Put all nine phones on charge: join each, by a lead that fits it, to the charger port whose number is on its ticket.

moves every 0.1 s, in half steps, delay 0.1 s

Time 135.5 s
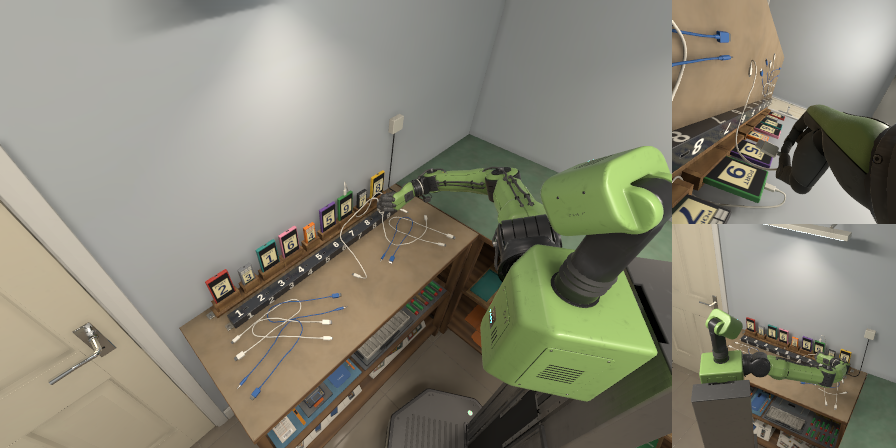C546 R536725493415528544453496412000t517538607i519552609m507545562r490543556e624674443

R473580538508550502500
R476556524506536501500
R485528512504520500500
hold
R500500500t504521486i505481484
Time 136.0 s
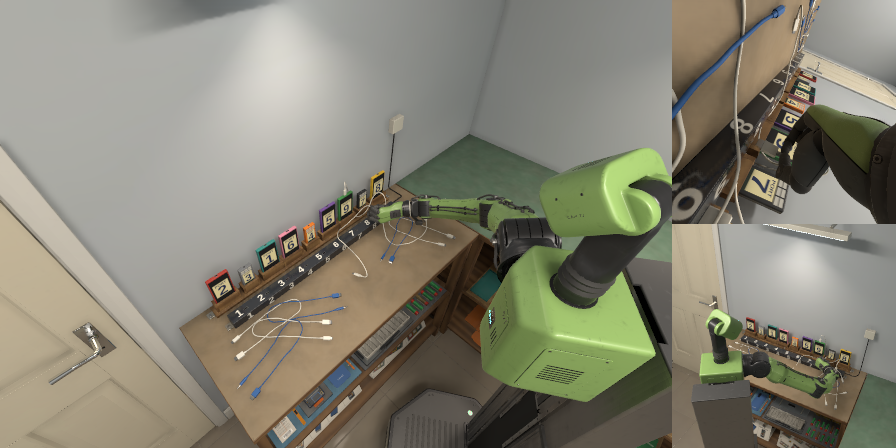C546 R532740501433524571427499432000t517538607i519552609m507545562r490543556e620687437

Rt503517490i504484488m500501499r500501499
Rt502512493i502488491
R498498499t502511493i502489492r500500499
hold
Ri502489492m500499501r500499500
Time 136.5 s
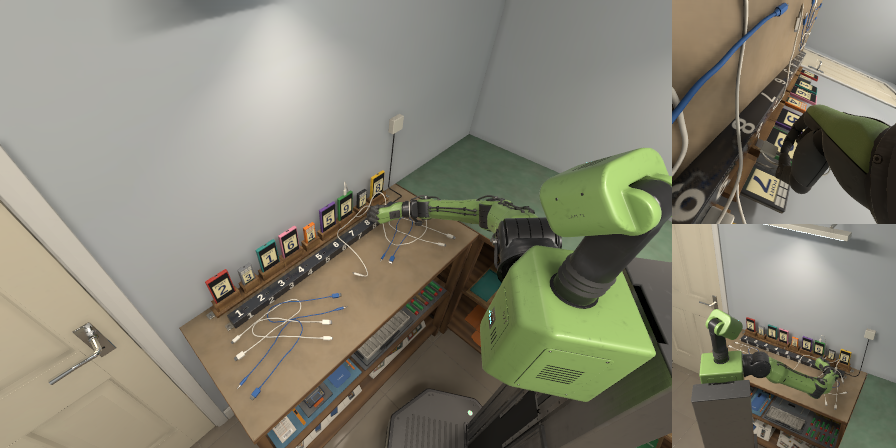C546 R532740501434524571427499432000t517538607i520552609m507546562r490544555e620688437

hold
hold
hold
hold
R502504501501502498500
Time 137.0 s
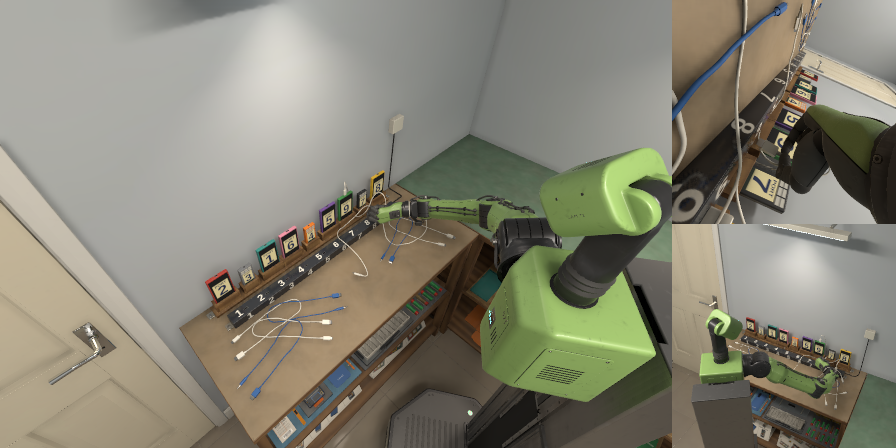C546 R532740501434524571427499432000t517538607i519552609m507545562r490543555e620688437

R504510502499504497500
R503512499501504498500
R501510498
R502508496
R505506496
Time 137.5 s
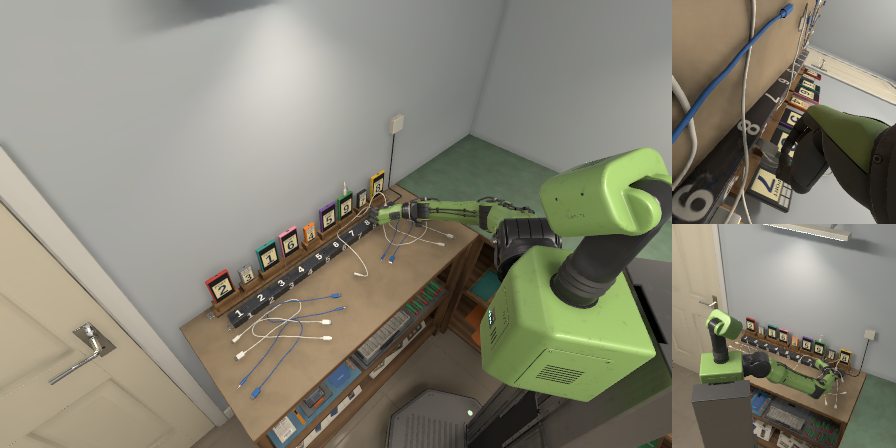C546 R533742501436524573425500434000t517538607i519552609m507545562r490543555e620689436

R506506494t502512492i503488491r500500501
R505506496498500499500t503515491i504486489
R504508497t503517490i504484488
Rt503519488i504482486
Rt504520486i505481484
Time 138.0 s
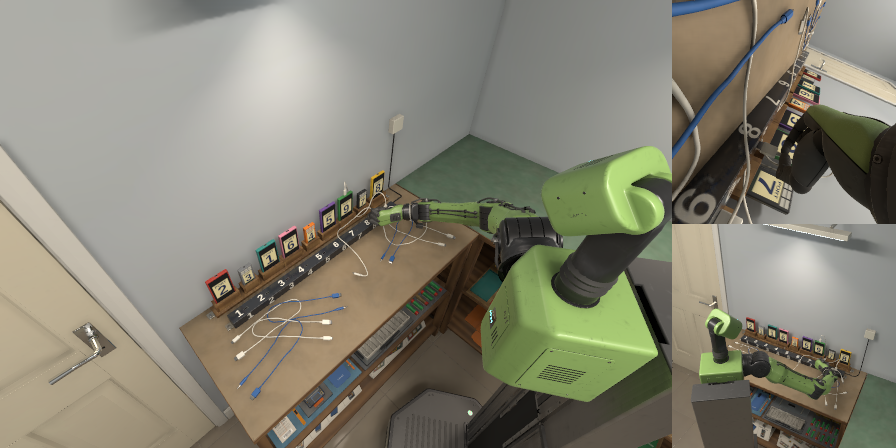C546 R533742500436524572425500434000t516538607i519552609m507545562r490543556e620689436

R502508501t504522484i505479482
hold
hold
hold
R501510503
R501514503500504500500
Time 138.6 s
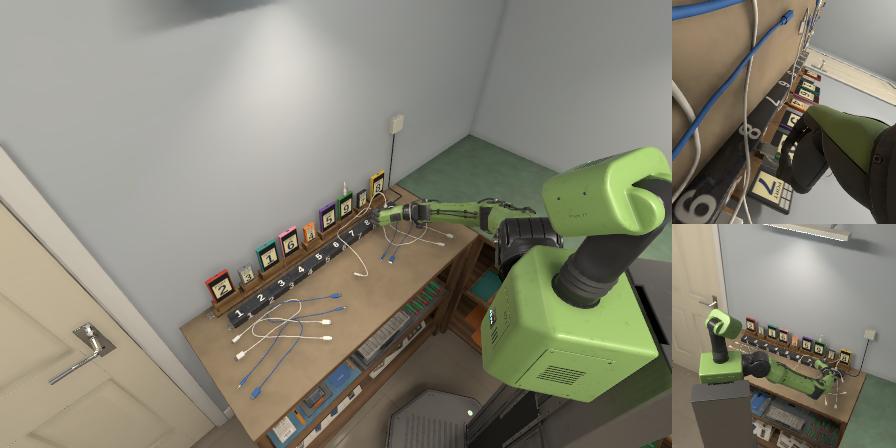C546 R533743500436524572425500434000t516538607i519552609m507545562r490543556e620689436

R501520503500506500500
R502522501500506500500
R504526502
R503526504500504500500
R503524504500506500500
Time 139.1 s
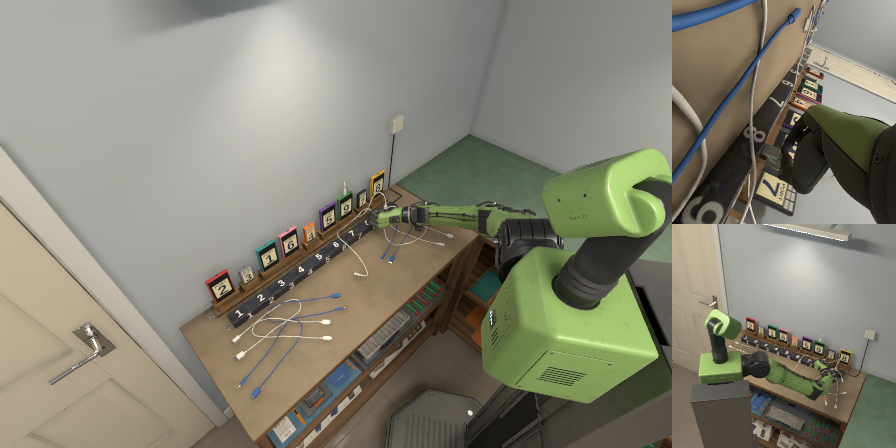C546 R533745500437523575423500436000t513539607i519552610m507545562r490543556e619692435

R504524502
R504528500498506499500
R504532502498506499500
R497506505498500499500
hold
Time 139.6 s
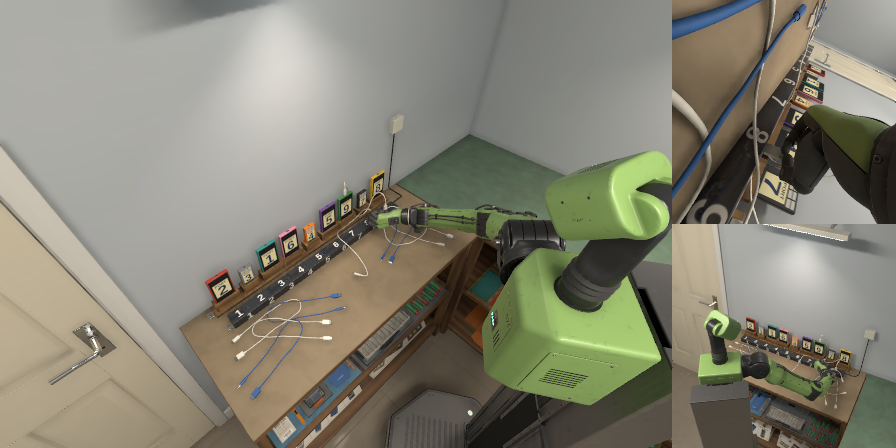C546 R533745501439523576422500437000t513539606i519552610m507545562r490543556e618693434

hold
hold
hold
hold
R499512502500502500500
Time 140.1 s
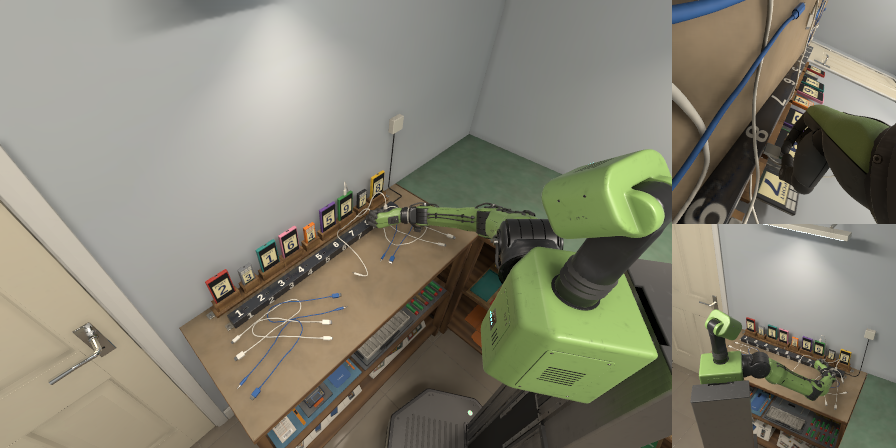C546 R532745501438523575423500437000t513539606i519552610m507545562r490543556e618692434

R500518500500504500500
hold
hold
R501512503
R500508504500500500500t508521486i505479482
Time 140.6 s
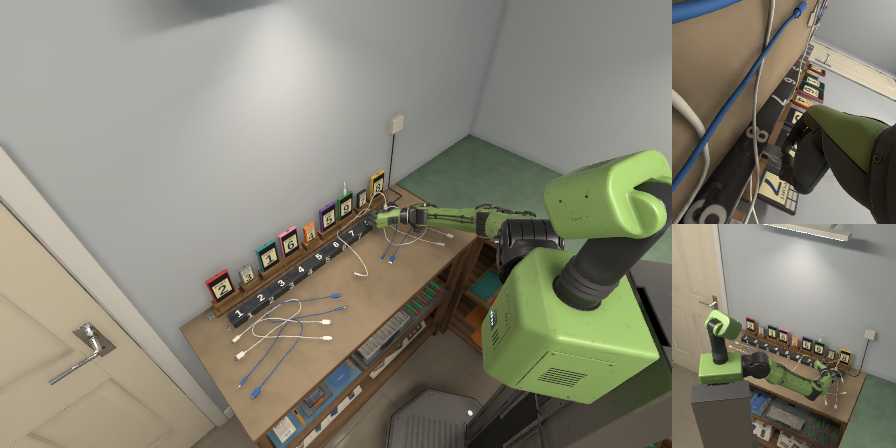C546 R532745501439522576422500437000t513539606i519552610m507545562r490543556e618693434

R501506503t507515491i504486488m500500503r500499502
R501506503500500500500t505502497i500500495m499499506r500499505
Rt504492500i499510498m499499510r501497507
Rt504490501i499512499r500498508
Rt502489502i498512500m500500505
